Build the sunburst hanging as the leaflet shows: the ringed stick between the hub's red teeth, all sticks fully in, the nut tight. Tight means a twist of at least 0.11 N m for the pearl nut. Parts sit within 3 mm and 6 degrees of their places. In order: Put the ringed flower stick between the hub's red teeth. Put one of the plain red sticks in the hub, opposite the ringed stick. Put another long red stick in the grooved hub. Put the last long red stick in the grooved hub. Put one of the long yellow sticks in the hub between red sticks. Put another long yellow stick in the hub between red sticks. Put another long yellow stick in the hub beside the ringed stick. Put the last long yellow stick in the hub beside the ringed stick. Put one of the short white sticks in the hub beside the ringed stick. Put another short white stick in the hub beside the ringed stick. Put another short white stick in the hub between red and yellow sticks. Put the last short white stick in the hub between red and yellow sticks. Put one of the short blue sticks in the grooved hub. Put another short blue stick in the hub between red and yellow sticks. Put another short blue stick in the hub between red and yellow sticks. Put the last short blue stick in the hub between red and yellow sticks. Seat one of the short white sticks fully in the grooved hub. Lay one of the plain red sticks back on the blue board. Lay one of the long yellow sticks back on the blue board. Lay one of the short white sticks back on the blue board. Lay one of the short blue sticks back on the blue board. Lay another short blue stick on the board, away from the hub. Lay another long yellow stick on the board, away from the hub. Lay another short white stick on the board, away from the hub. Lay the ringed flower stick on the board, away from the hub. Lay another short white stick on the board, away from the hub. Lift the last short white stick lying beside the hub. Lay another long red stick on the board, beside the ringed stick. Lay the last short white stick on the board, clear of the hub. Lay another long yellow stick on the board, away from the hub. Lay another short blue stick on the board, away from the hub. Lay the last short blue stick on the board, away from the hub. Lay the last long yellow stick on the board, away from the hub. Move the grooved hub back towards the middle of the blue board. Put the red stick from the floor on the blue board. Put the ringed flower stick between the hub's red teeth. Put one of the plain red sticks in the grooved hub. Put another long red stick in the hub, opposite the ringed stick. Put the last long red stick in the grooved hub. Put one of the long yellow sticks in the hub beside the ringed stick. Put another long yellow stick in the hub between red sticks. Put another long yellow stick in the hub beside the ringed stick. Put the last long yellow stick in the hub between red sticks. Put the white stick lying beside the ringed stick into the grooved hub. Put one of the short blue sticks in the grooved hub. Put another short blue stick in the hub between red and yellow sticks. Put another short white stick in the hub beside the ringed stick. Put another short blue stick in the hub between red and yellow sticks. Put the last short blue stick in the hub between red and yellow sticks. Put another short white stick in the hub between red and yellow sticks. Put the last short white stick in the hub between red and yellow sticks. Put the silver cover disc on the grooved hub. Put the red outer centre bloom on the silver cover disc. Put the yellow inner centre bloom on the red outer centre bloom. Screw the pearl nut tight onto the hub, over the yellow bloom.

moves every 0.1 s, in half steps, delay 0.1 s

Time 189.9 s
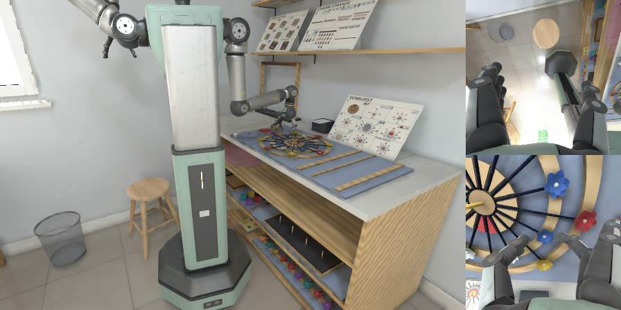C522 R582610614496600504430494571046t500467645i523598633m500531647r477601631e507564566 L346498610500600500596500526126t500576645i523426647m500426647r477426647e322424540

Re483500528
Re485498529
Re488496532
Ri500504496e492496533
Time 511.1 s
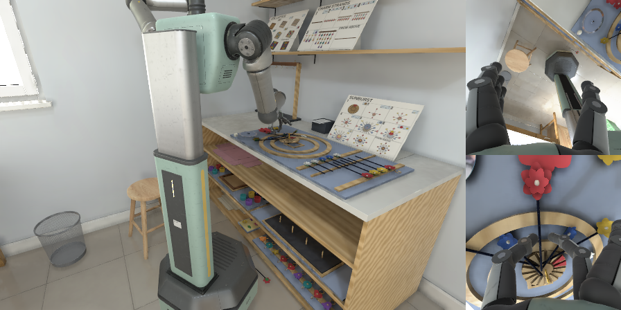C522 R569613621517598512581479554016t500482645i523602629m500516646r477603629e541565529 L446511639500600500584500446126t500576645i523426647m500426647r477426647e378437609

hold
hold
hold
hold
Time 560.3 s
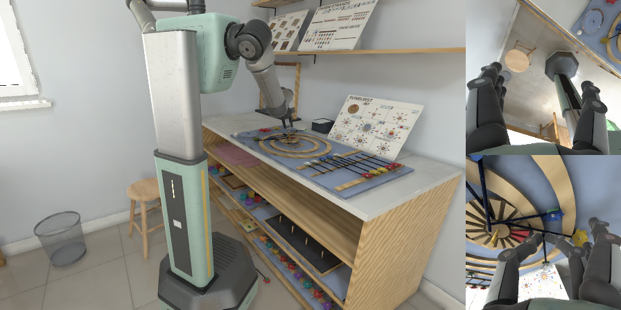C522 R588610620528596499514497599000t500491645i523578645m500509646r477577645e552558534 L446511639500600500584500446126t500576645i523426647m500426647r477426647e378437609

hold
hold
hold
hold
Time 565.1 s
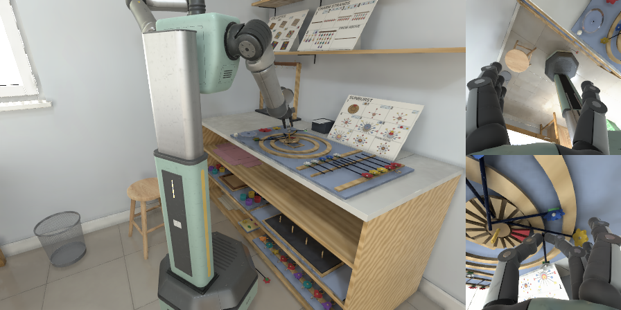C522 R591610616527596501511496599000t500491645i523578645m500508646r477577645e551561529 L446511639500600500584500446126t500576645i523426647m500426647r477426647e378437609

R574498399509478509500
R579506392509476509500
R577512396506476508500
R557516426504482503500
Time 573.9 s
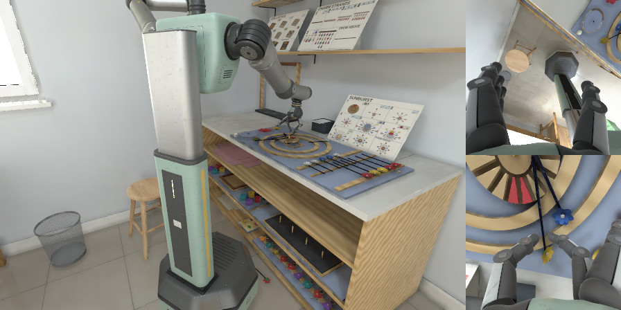C522 R596612625496600503418495557013t500484645i523602629m500514647r477603629e563539547 L446511639500600500584500446126t500576645i523426647m500426647r477426647e378437609

hold
hold
hold
hold
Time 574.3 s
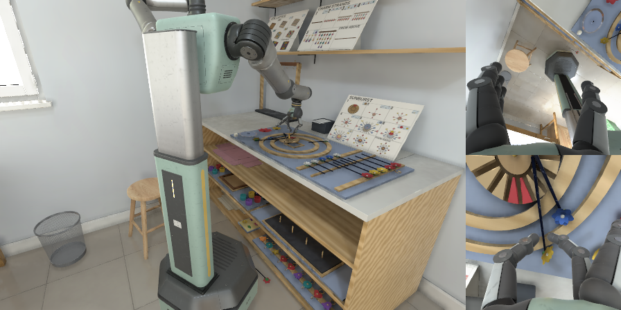C522 R596612625496600503418495557013t500484645i523602629m500514647r477603629e563539548 L446511639500600500584500446126t500576645i523426647m500426647r477426647e378437609

hold
hold
hold
hold
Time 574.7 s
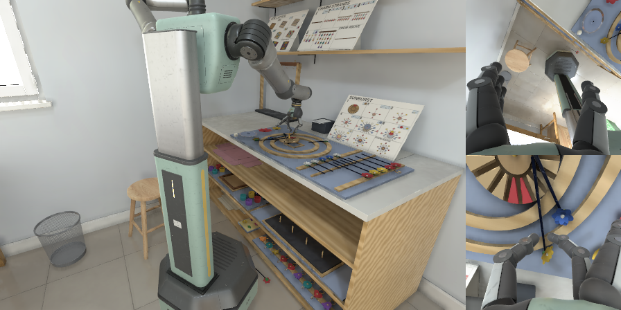C522 R596612625496600503418495557013t500484645i523602629m500514647r477603629e563539548 L446511639500600500584500446126t500576645i523426647m500426647r477426647e378437609

hold
hold
hold
hold
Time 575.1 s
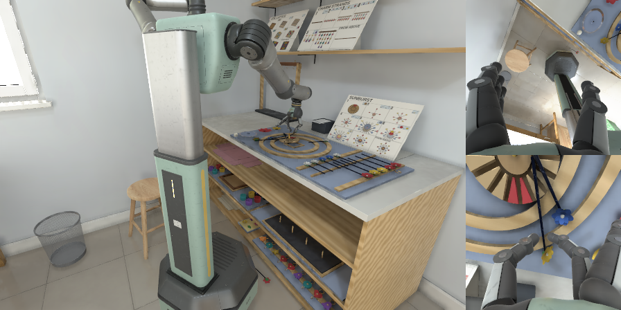C522 R596612625496600503418495557013t500484645i523602629m500514647r477603629e563539548 L446511639500600500584500446126t500576645i523426647m500426647r477426647e378437609

hold
hold
hold
R501506497500496500500
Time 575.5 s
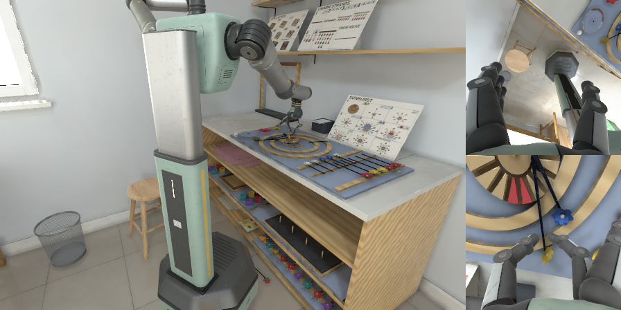C522 R596612625496600503418495557013t500484645i523602629m500514647r477603629e563539548 L446511639500600500584500446126t500576645i523426647m500426647r477426647e378437609

R501516497500494500500
R500520496
R499520494
R500516496
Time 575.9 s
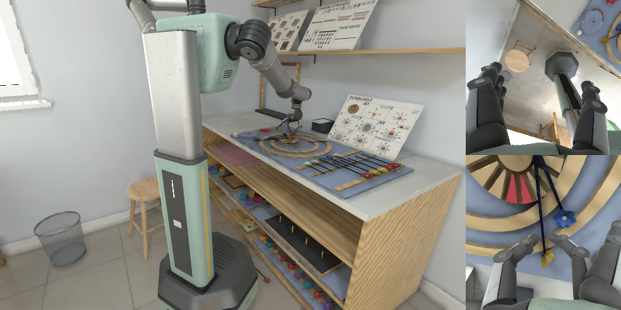C522 R596616625496600502416495555013t500484645i523602629m500514647r477603629e563538548 L446511639500600500584500446126t500576645i523426647m500426647r477426647e378437609

R500510496
hold
R500500496
hold
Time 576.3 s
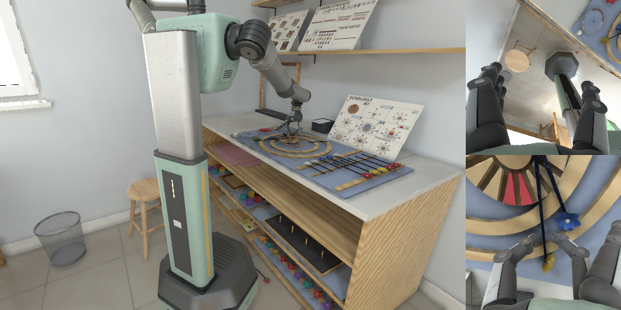C522 R597618625496600502416495555013t500484645i523602629m500514647r477603629e563538548 L446511639500600500584500446126t500576645i523426647m500426647r477426647e378437609

R498498496
hold
hold
hold
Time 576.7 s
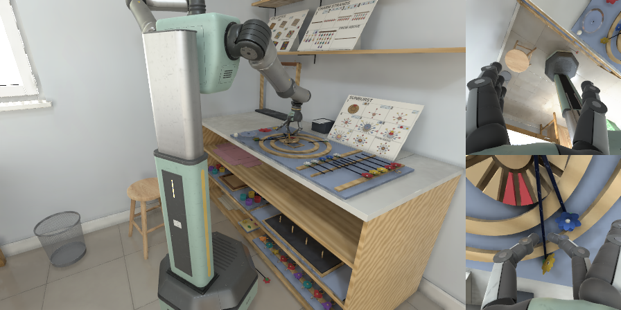C522 R597618625496600502416495555013t500484645i523602629m500514647r477603629e563538548 L446511639500600500584500446126t500576645i523426647m500426647r477426647e378437609

hold
R497496495
hold
hold
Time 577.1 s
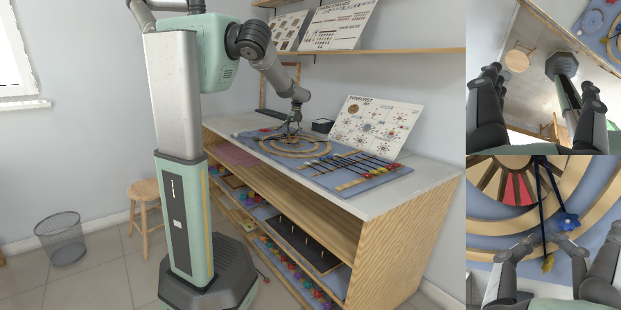C522 R596618625496600502416495554013t500484645i523602629m500514647r477603629e563539548 L446511639500600500584500446126t500576645i523426647m500426647r477426647e378437609

R500498496
hold
hold
hold
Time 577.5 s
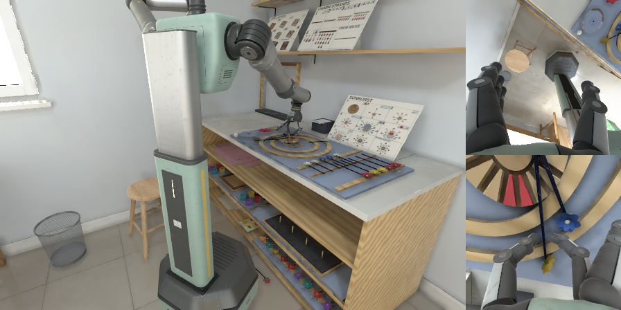C522 R596618625496600503416495555013t500484645i523602629m500514647r477603629e563539548 L446511639500600500584500446126t500576645i523426647m500426647r477426647e378437609

Rt500503500m500498500
Rt500506500m500495500
Rm500495500
Rt500506500m500495500
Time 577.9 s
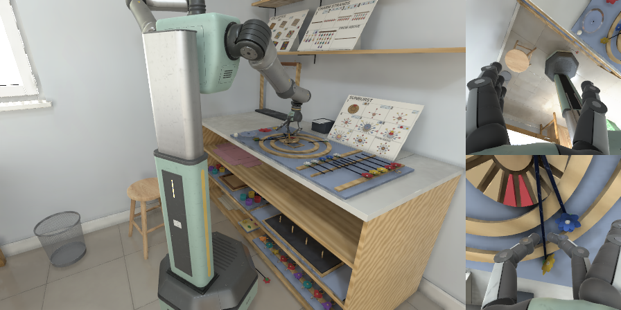C522 R596618625496600502416495555007t500487645i523602629m500512647r477603629e563539548 L446511639500600500584500446126t500576645i523426647m500426647r477426647e378437609

Rt500506500m500494500
Rt500501499m500498499
Rt500504498i500498501m500493497r500498502
Rt500506496i500495504m500489494r500494505
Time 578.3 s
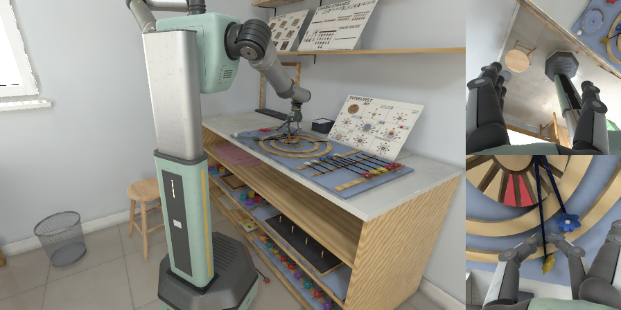C522 R596618625496600503416495555002t500490646i523602629m500510647r477603629e563539548 L446511639500600500584500446126t500576645i523426647m500426647r477426647e378437609

Ri500494505m500490495
Rt500507497i500494505m500490495r500494505
Ri500494505m500490496r500494505
Ri500493505r500494505
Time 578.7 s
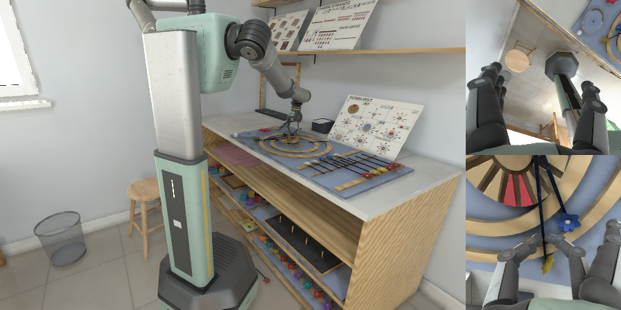C522 R596618625496600502416495555000t500490645i523596635m500508646r477597634e563539548 L446511639500600500584500446126t500576645i523426647m500426647r477426647e378437609

Ri500493504r500493505
Ri500493504
Ri500493504
Ri500493504r500497502
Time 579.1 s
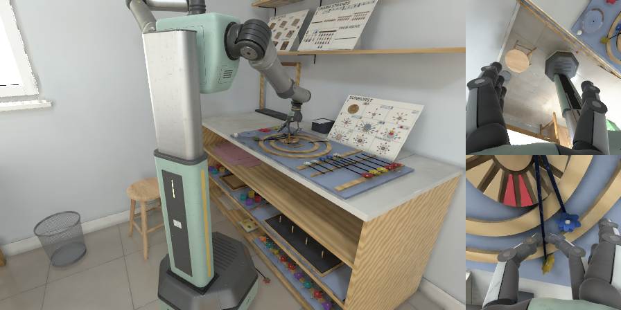C522 R596618625496600502416495555000t500491645i523587640m500509646r477589640e563539548 L446511639500600500584500446126t500576645i523426647m500426647r477426647e378437609

Ri500493504
Ri500493503
hold
hold
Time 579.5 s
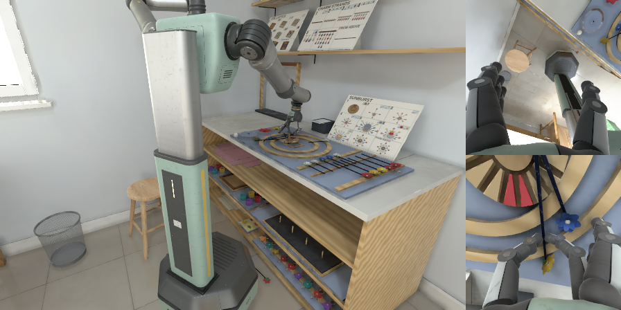C522 R596618625496600502416495555000t500491645i523580644m500509646r477587641e563539548 L446511639500600500584500446126t500576645i523426647m500426647r477426647e378437609

hold
hold
hold
hold
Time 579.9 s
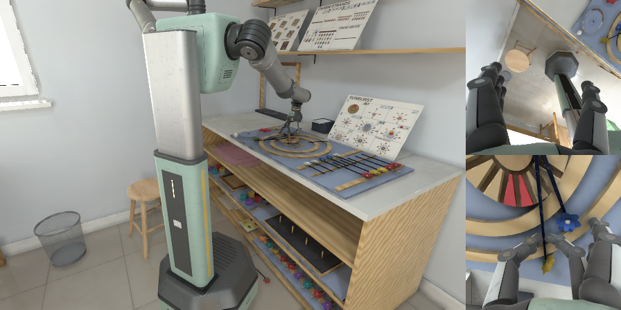C522 R596618625496600502416495555000t500491645i523578645m500509646r477587641e563539548 L446511639500600500584500446126t500576645i523426647m500426647r477426647e378437609

hold
hold
hold
hold
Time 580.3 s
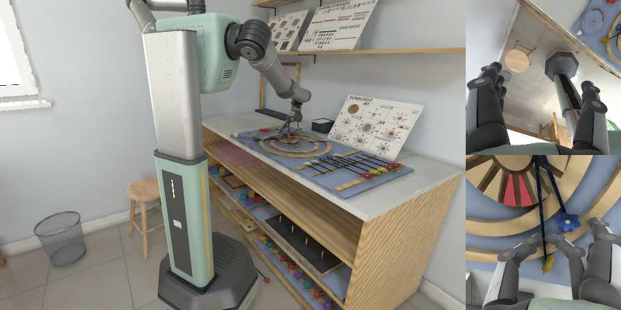C522 R596618625496600502416495555000t500491645i523578645m500509646r477587641e563539548 L446511639500600500584500446126t500576645i523426647m500426647r477426647e378437609

hold
Re489512497
Re478526493
Re474526493
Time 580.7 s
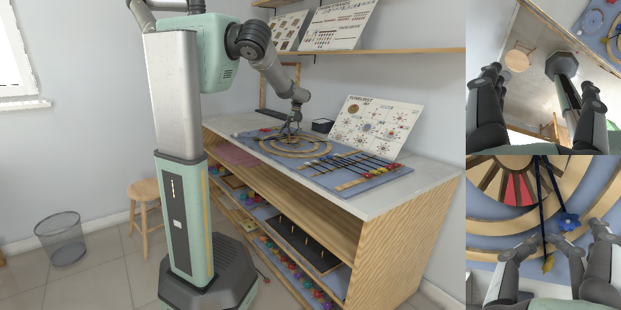C522 R596618625495600503416495555000t500491645i523578645m500509646r477587641e561542547 L446511639500600500584500446126t500576645i523426647m500426647r477426647e378437609

Re476520497
Re479516498
Re479514499
Re480510501
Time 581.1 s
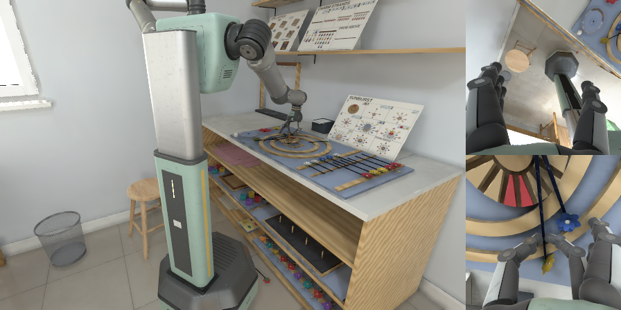C522 R596618625495600503416495555000t500491645i523578645m500509646r477587641e555547546 L446511639500600500584500446126t500576645i523426647m500426647r477426647e378437609

hold
Re487502505
R504496495
R504496495
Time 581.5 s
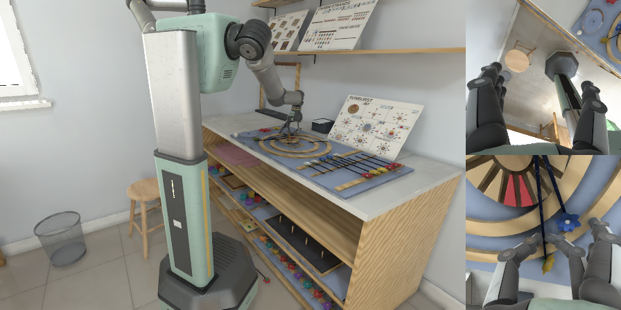C522 R596618625495600503416494555000t500491645i523578645m500509646r477587641e552549546 L446511639500600500584500446126t500576645i523426647m500426647r477426647e378437609

R509494495
R511496495
R513494495
R512492496
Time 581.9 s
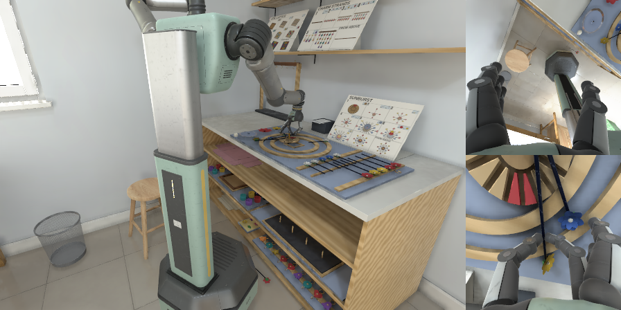C522 R598617624496600503416495555000t500491645i523578645m500509646r477587641e554547546 L446511639500600500584500446126t500576645i523426647m500426647r477426647e378437609

R507484496
R502472495
R500438496
R500408496
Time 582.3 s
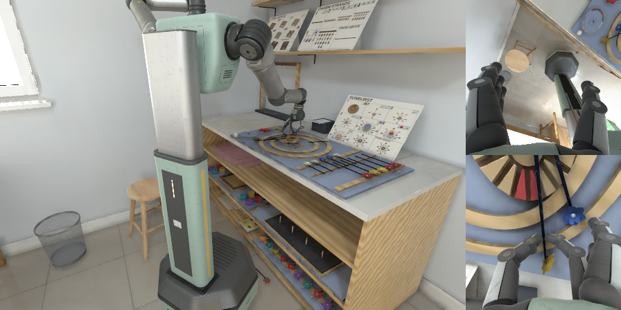C522 R600610624496600503416495554000t500491645i523578645m500509646r477587641e553548546 L446511639500600500584500446126t500576645i523426647m500426647r477426647e378437609

R503428489501504502500
R502474479501508502500
R505498461501514502500
R508500446502522504500
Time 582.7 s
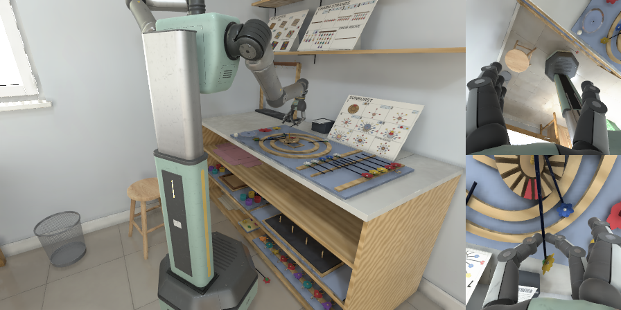C522 R600601621495600504419494558000t500491645i523578645m500509646r477587641e551552543 L446511639500600500584500446126t500576645i523426647m500426647r477426647e378437609

R511498429503530505500
R513498415504536507500
R515500398505542506500
R519500384507548505500
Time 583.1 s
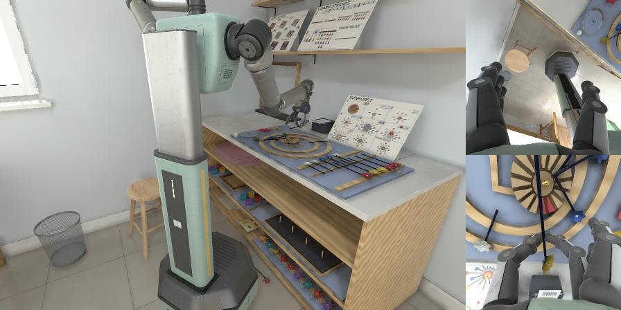C522 R603601605492599508435489575000t500491645i523578645m500509646r477587641e545561533 L446511639500600500584500446126t500576645i523426647m500426647r477426647e378437609

R519500375507550505500
R519500375507552505500e470536437
R519500374507554505500
R520498373508554503500
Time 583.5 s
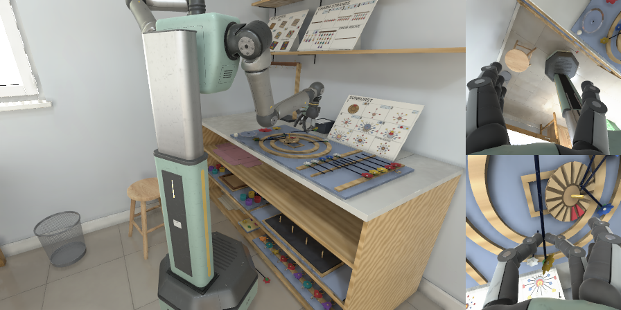C522 R607601579494598518469481593000t500491645i523578645m500509646r477587641e536570519 L446511639500600500584500446126t500576645i523426647m500426647r477426647e378437609

R519500374508552503500
R518500376508552503500
R518500376507552501500
R518500376508552498500
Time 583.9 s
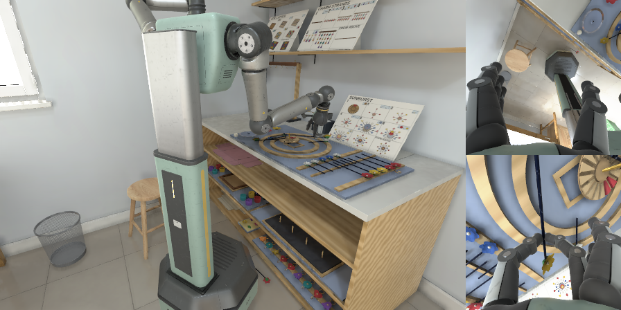C522 R611601551501596527509473596000t500491645i523578645m500509646r477587641e527574511 L446511639500600500584500446126t500576645i523426647m500426647r477426647e378437609

R516500377508552498500
R515500376507552496500e476504483
R517500375506554495500e484504486
R518500376506552495500e490502498
